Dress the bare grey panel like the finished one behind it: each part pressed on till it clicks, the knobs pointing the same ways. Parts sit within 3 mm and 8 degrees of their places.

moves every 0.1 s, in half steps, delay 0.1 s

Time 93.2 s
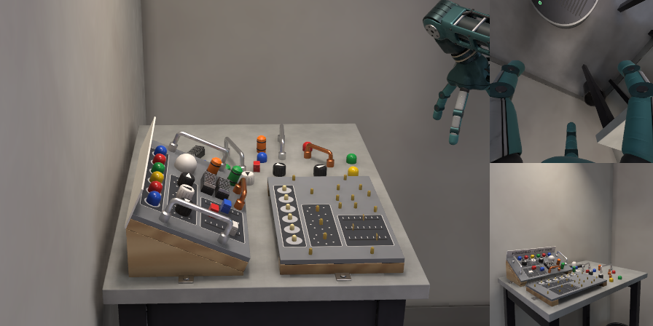C523 R617654662500600500400500499148t500416653i573542653m427542653e639592609

hold
Rt500506500i495497500m505497500
Rt500512500i490494500m510494500
Rt500511500i490494500m510494500
Rt500508500i491495500m509495500
Rt500506500i491495500m509495500
Rt500505500i491495500m509495500
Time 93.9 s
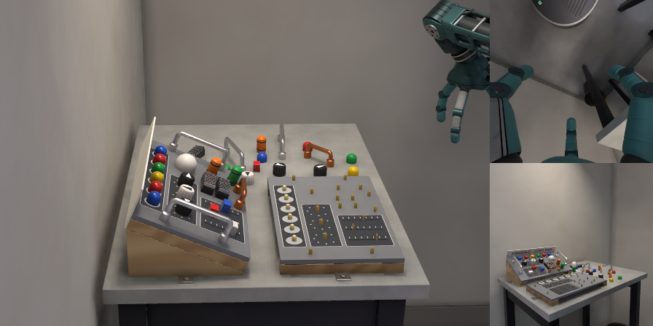C523 R617654662500600500400500499119t500431653i558534653m442534653e639592609

Rt500506500i491495500m509495500
Rt500507500i491495500m509495500
Rt500508500i490494500m510494500
Rt500508500i490494500m510494500
R494498489500494500500t500508500i490494500m510494500
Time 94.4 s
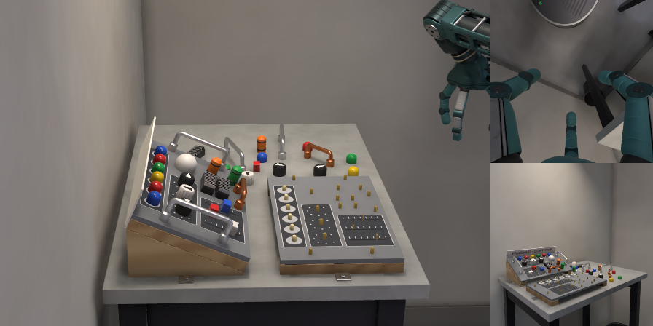C523 R617654662500600500400500499092t500441653i545526653m455526653e639592609

R483496477500484500500t500508500i490494500m510494500
R472494463500474500500t500508500i489494500m511494500
R464494454500468500500t500510500i489494500m511494500
R461496449500464500500t500512500i489494500m511494500
R461496449500464500500t500512500i495497500m505497500
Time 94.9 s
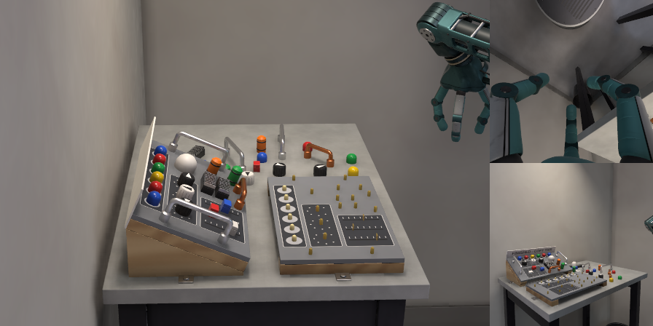C523 R610653652500600500403500474055t500457653i528516653m472516653e639595601

R462496451500464500500t500513499i496498499m504498499
R462494452500464500500t500504499i497498499m503498499
R462494452498462500500t500506498i489494496m511494496
R464496450498464500500t500503500i499500500m501500500
R464496452500464500500t500503501
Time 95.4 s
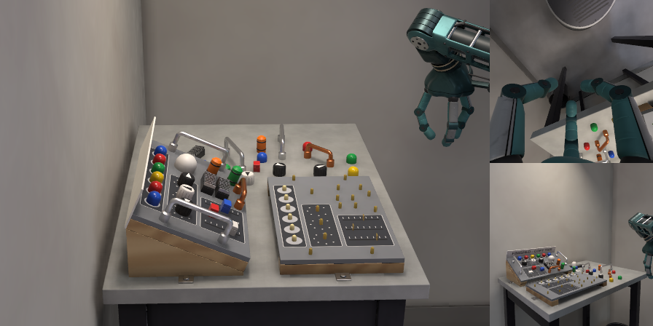C523 R599652639500600500418500443033t500470652i519511651m481511651e640597593

R462496452500464502500t500503501
R464496452498464502500t500505499i494497498m506497498
R464494452498464500500t500501500i501501500m499501500
R462494452500464500500t500500501
R462496452500464500500t500499500
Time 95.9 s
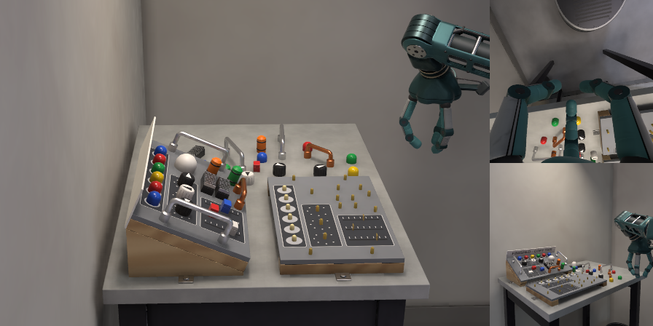C523 R589650626500600500442500419036t500473653i522513652m478513652e640597588

R464496452500464500500
R464494452498464500500
R462494452498462502500
R462496451500464502500
R462496451500464500500
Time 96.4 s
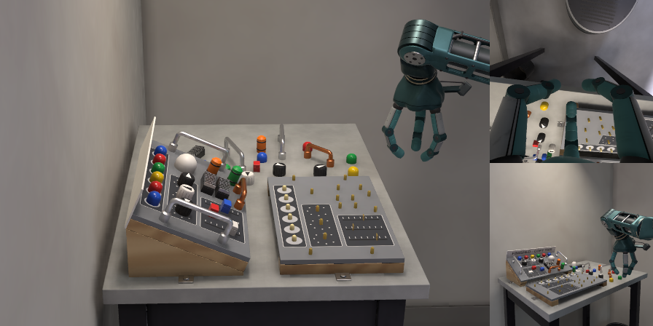C523 R579649613500600500473500404038t500472652i524514652m476514652e639597583

R460494451498464500500
R459494449498464500500
R461496447500464500500
R459496447500464500500
R459494447500464500500
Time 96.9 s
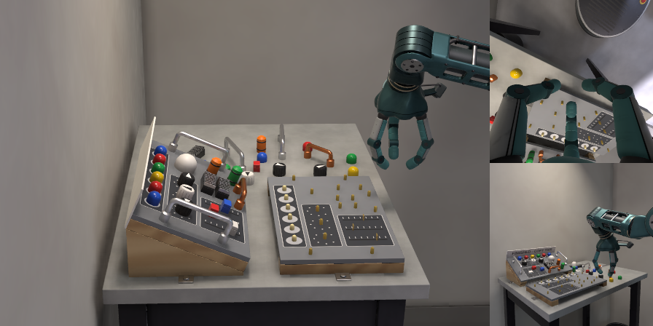C523 R567648599500600500508500400038t500472652i524514652m476514652e634596580

R459494447498464500500
R456494443498464502500
R456494443498464502500
R456496443500464500500
R462502452500470500500
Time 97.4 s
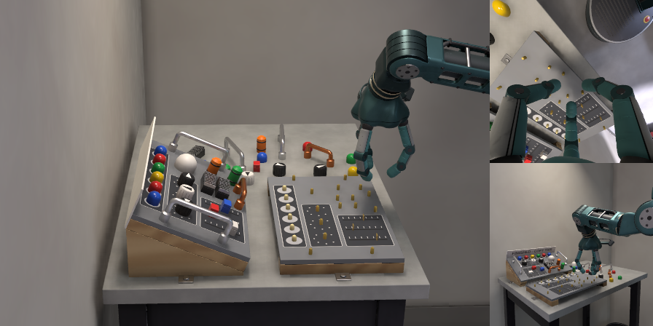C523 R555646584500600500541500409038t500472652i524514652m476514652e628594575

R470508461498476500500
R483510477498486500500
R495508493
hold
R502502502
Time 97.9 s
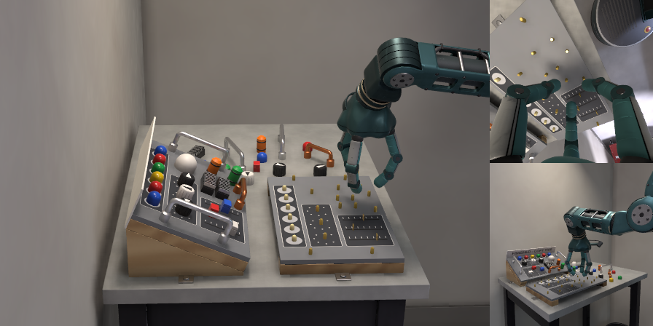C523 R551648578500600500551500414038t500472652i524514652m476514652e625592574

hold
hold
B501500498
B509500490
B521500476
R495502503 B533499460
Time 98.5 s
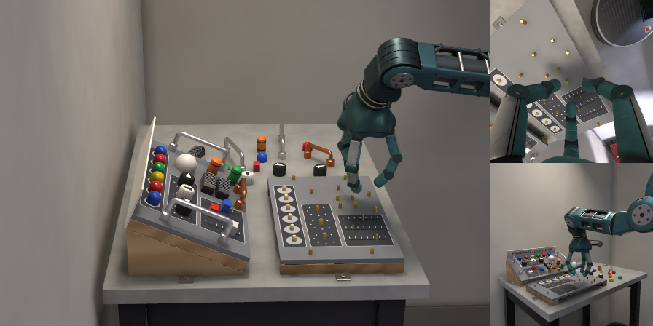C523 R550648580500600500549500413038t500472652i524514652m476514652e621592575

B544498446
B552497437
B558496432
R499502504500500500500 B560496430
B559496432
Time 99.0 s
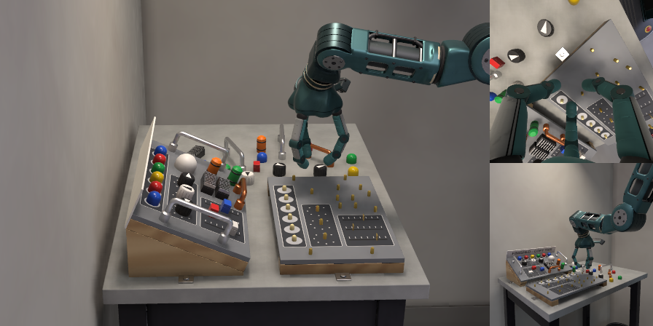C523 R525648613500600500529500404038t500472652i524514652m476514652e594592593

B556497435
B550497442
R502498500 B540498453
B529499466
R505496495 B518499480
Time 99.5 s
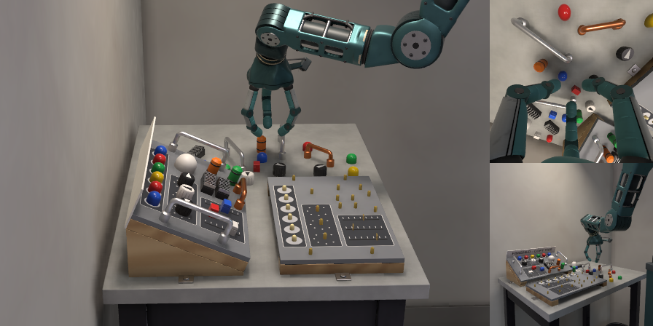C523 R509649649500600500507499400038t500472652i524514652m476514652e573592612

hold
R505494493
hold
hold
hold
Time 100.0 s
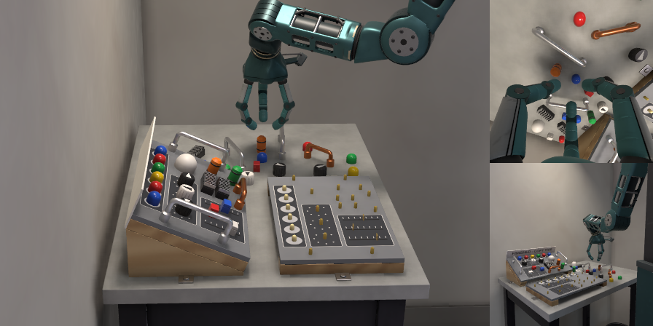C523 R509648652500600500505500400038t500472652i524514652m476514652e572592613

hold
hold
R502500500
hold
hold
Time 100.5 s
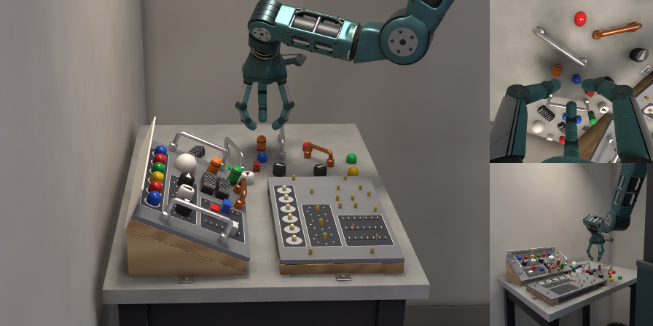C523 R509648652500600500505500400038t500472652i524514652m476514652e572592613

R499502504500508500500
R496504511500518500500
R497506517500528500500
R498508519500534500500
R500508518500536500500
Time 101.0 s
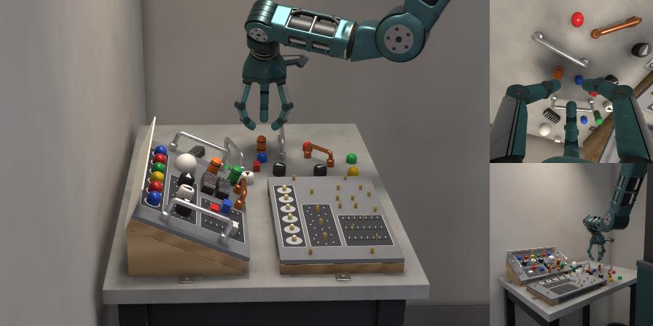C523 R508649654500600500489500401038t500472652i524514652m476514652e568590615

R500508518500536500500
R498510519500534500500
R496512519500534500500
R497512517500528498500
R500512510500520498500
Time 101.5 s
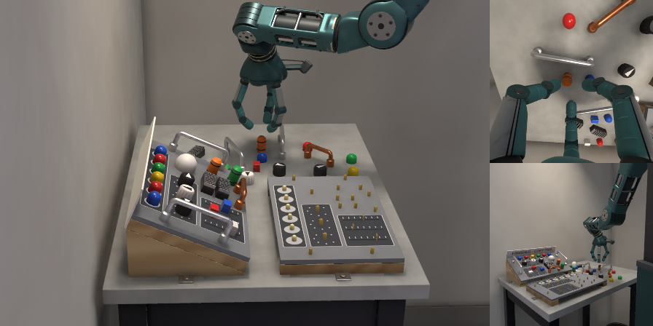C523 R508652660500600500458500409038t500472652i524514652m476514652e561585620

R499510504500510500500
R500508500
hold
hold
R500500500
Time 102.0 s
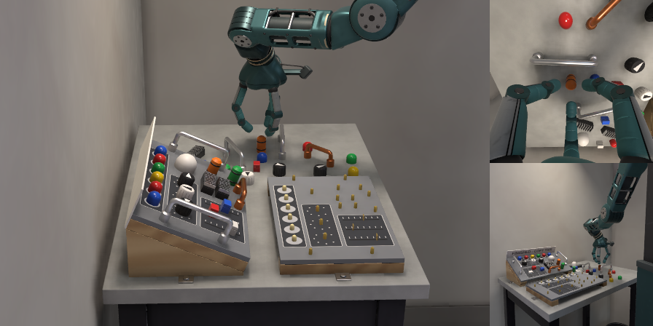C523 R508654661500600500452500412038t500472652i524514652m476514652e559584621

hold
R500504500t500502500i499499500m502499500
R500518500502500500500t500504500i497498500m503498500
R498534500
R498538500t500504500i497498500m503498500
R498532502t500504500i497498500m503498500
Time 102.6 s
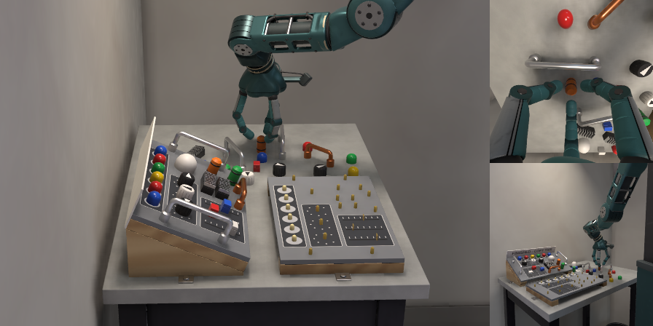C523 R508660661500600500452501412031t500477652i521512652m479512652e557582622

R500518502i497498500m503498500
Rt500504500i497498500m503498500
Rt500504500i497498500m503498500
Ri497498500m504498500
Rt500504500i496498500m504498500
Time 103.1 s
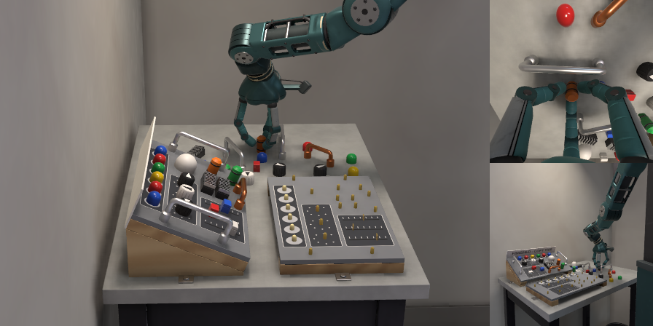C523 R508662661500600501452501412021t500482652i517510652m483510652e556581622

Ri496498500m504498500
Rt500499500i499499500m499500500
Rt500506497i491495495m509495495
Rt500515492i481489488m519489488
Rt500520488i475486482m526485482
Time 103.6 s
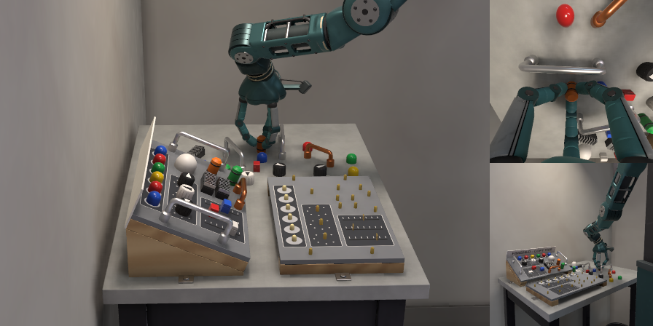C523 R508662661500600500452501412015t500485652i514508652m486508652e556581622

Rt500519489i476486483m524486483
hold
Rt500518490
R500496498
R502476489500498500500
R509458474500494500500
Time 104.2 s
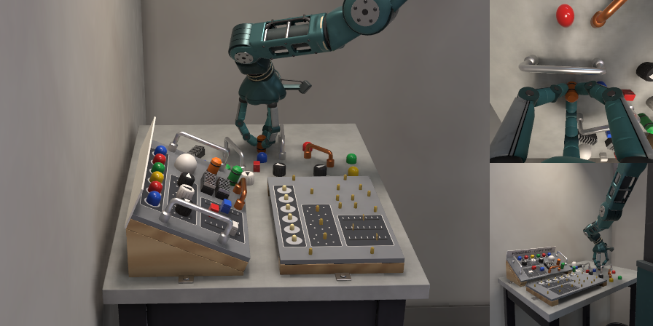C523 R508662660500600500452501412013t500486651i513508651m487508651e558582621

R522456445500484500500
R535466418500474500500
R542478402500468500500
R545486399500468500500
R548490401500466498500
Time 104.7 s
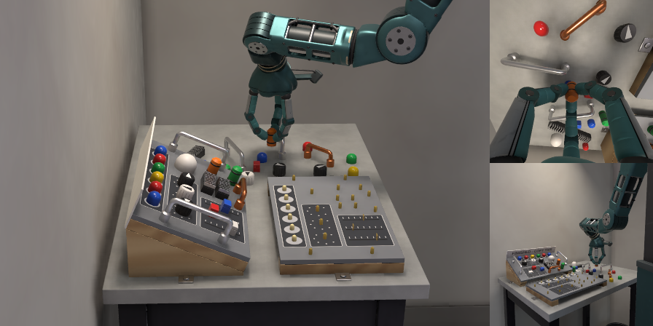C523 R514653644500600501468501405013t500486651i513508651m487508651e572593611

R548490405498464498500
R551490408498464498500
R554490412498464498500
R555492418498464500500
R554492424498464500500
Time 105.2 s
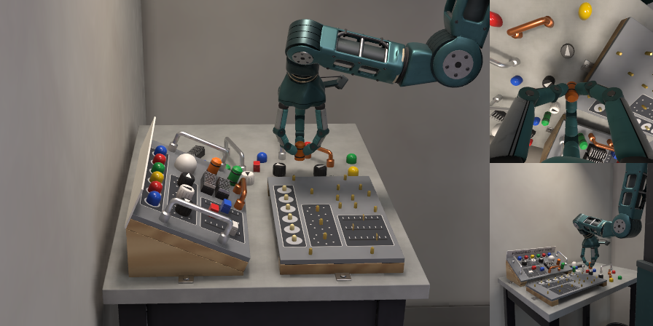C523 R529649616500600501504501400013t500486651i513508651m487508651e597600601

R555494428500464498500
R553496437500464498500
R541508451498472498500
R528518468498482500500
R513518485498490500500
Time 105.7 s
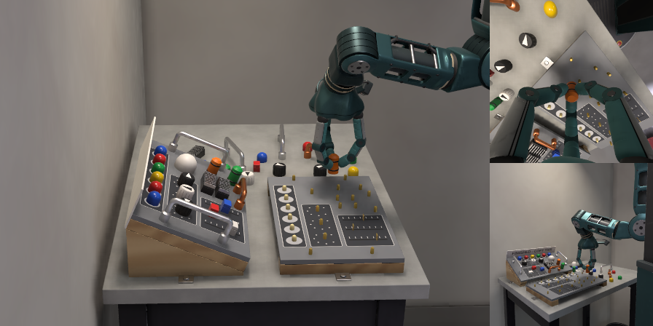C523 R542649599500600501533501406013t500486651i513508651m487508651e610600603

R503512495
hold
hold
hold
hold
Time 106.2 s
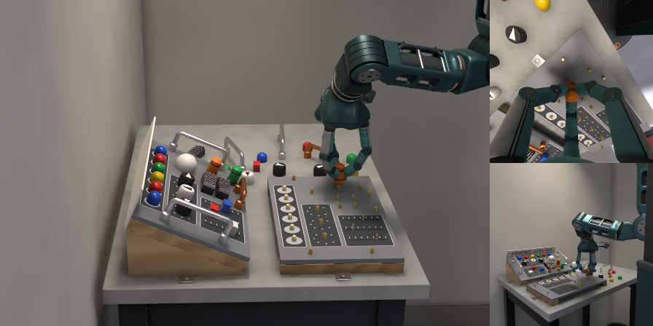C523 R543652598500600500536500407013t500486651i513508651m487508651e611600603

R500506500
R500514500
R500516500502500498500
R500514500
R500508500500500500500
hold
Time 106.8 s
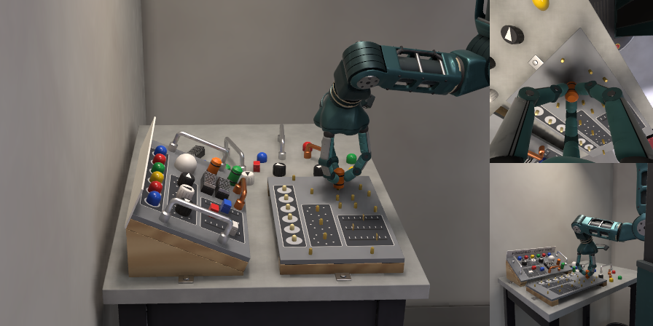C523 R543655598501600501536501407013t500486651i513508651m487508651e611600603

hold
R500506500t500522487i472484479m528483479
R500514500t500533476i461477462m539477462
R500522500t500534474i460476459m541476458
R500530500t500534474
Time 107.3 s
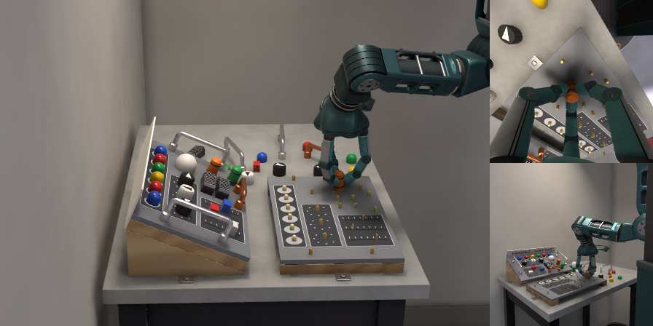C523 R543656598500600501536501407012t500486650i513507650m487507651e611600603

R502530500
hold
hold
R500510500
R502496500
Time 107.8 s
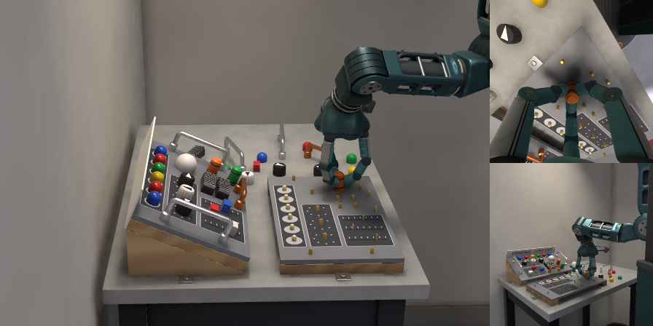C523 R543656598499600501536501407011t500487650i513507650m488507650e611600603

R500494500
hold
hold
R500494500t500519489i476486483m524486483
R500490502t500501500i499500500m501500500
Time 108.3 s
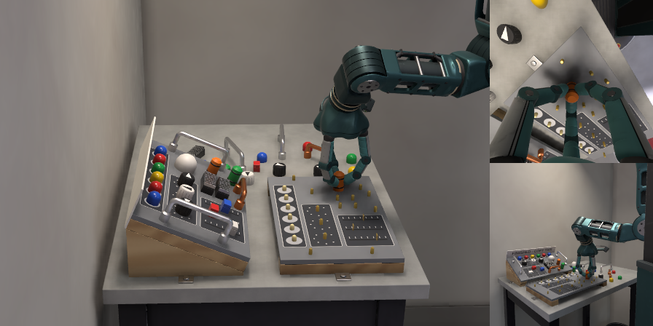C523 R543656598500600501536500407012t500486650i513507650m487507650e611600603

R504472507500502500500t500499500i501500500m499500500
R505454517500504500500t500499499i501500499
R516458542500512500500t500498499i500500499m501500498
R525478566500518500500t500495500i504502500m497502499
R528504580500524500500t500491502i508504501m492504501
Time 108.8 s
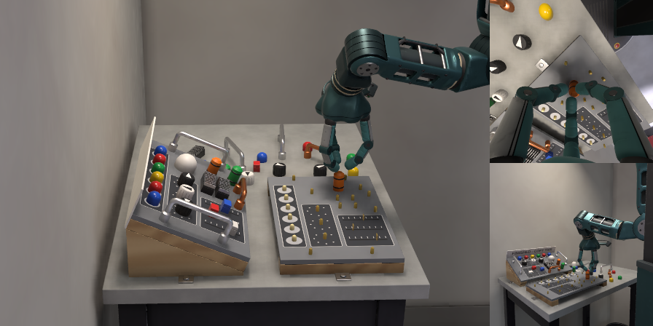C523 R545648604500600500530500405016t500484650i514508651m486508650e614600603

R529524584500526500500t500491502
R529534584500528500500i505503501m495503501
R528536578502526500500t500497501i503502501m497502501
R520532561502520500500
R514530540502514500500
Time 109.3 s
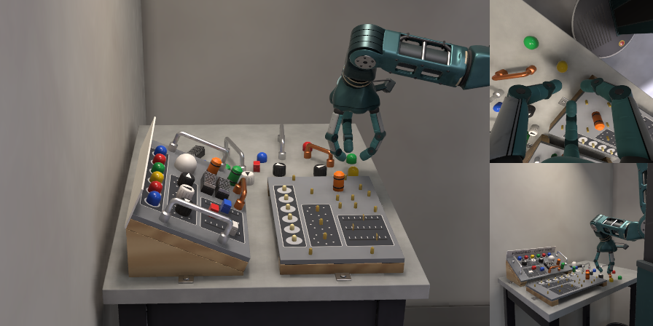C523 R552654624500600499509499400035t500474652i522513652m478513652e619600600

R506520519t500499500
R501512506
hold
hold
hold
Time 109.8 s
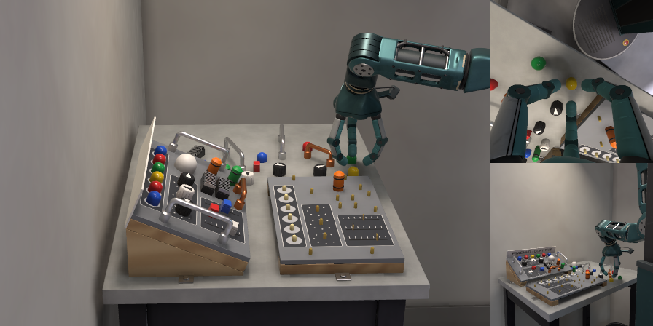C523 R554659630500600500503500400037t500473652i523513652m477513652e619600599

R500514500t500505500i496498500m504498500
R500528500
R498528498500502502500t500505500i496498500m504498500
R498522498t500505500i496498500m504498500
R500512500t500505500i496498500m504498500
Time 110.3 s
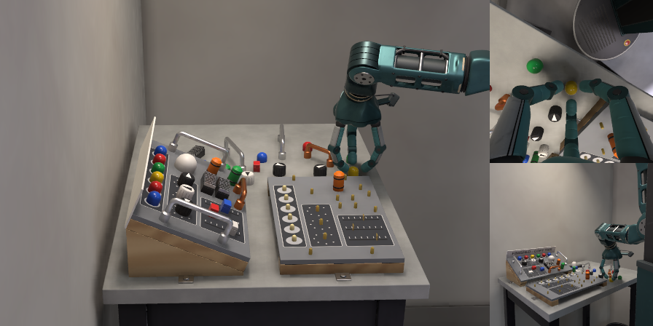C523 R554664630500600500502500400027t500478652i519511652m481511652e619600599

Rt500505500i496498500m504498500
Rt500505500i496498500m504498500
Rt500505500i496498500m504498500
Rt500501499i498499499m501499499
Rt500505497i492496496m507496496
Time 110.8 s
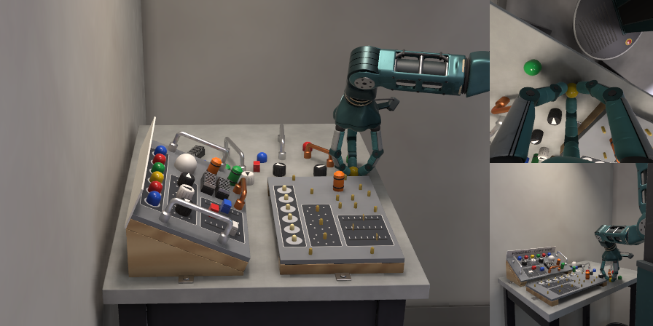C523 R554664630500600500502500400017t500484653i515509653m485509653e619600599

R500498498500498500500t500510494i487492492m513492492
R493478493500496500500t500513494i484491491m516491491
R482458483500490500500
R464452462500480500500
R448456441500472498500
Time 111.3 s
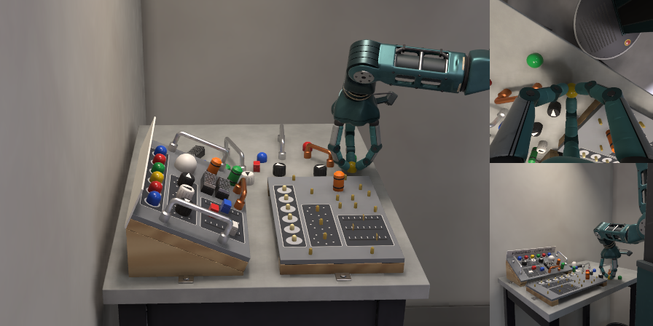C523 R551659627500600501508501400014t500486652i513508652m486508652e618600601

R439464427498468498500
R439472420498466500500
R443478418500468500500
R448482412500470500500
R451488410498470500500
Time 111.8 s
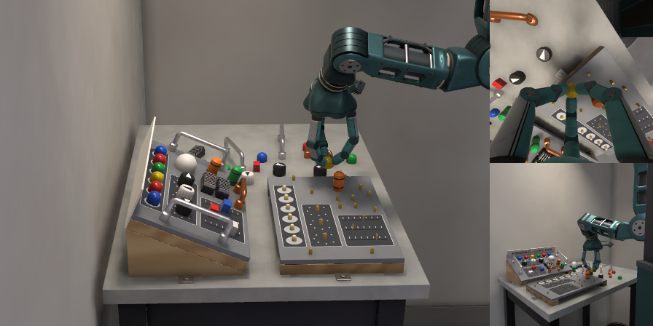C523 R535650606500600501537501407014t500486652i513508652m486508652e605600601

R455494409498472500500
R459496406498474500500
R461498404498476500500
R463502405498478500500
R466504411498482500500
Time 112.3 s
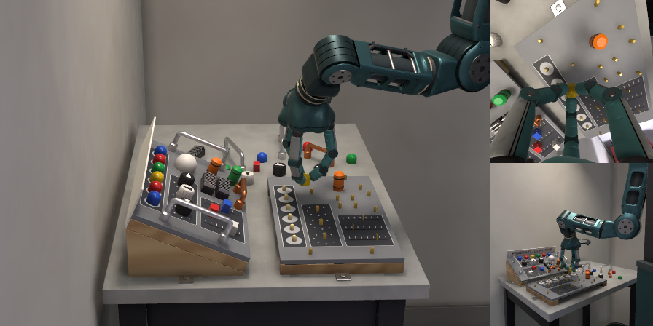C523 R523649581500600501559501419014t500486652i513508652m486508652e592599594

R476514431498486500500
R485522456498490500500
R492520481
R497510495
hold
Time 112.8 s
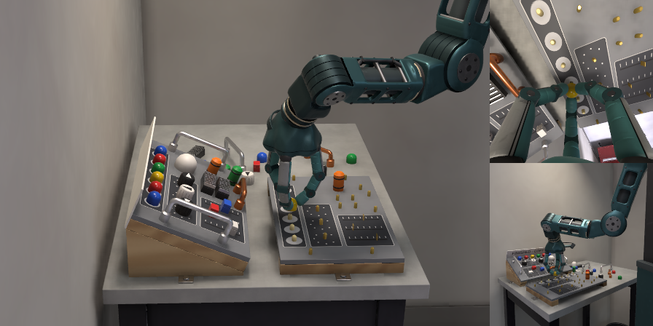C523 R518653567500600500566500425014t500486652i513508652m486508652e586597589

hold
R500504502501500496500
R498508502503500493500
R498508500
R498510500500500498500
